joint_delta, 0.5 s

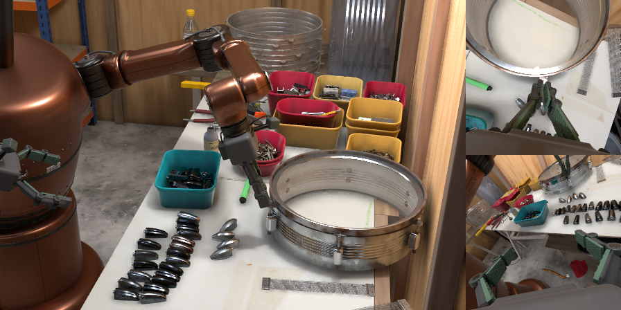R joints 60 57 -16 124 -79 64 -5, 534 -6 148, 8 87 -48, 95 -22 -23, 138. L joints 124 70 -92 70 -91 89 77, 818 362 121, 21 27 -94, 80 -61 0, 4. Torso joints 65. Camera 1869 -444 941, -73 50 -47, 56 83 0

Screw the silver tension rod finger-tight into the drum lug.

R500501500500500500501500 L491507514507495495467515
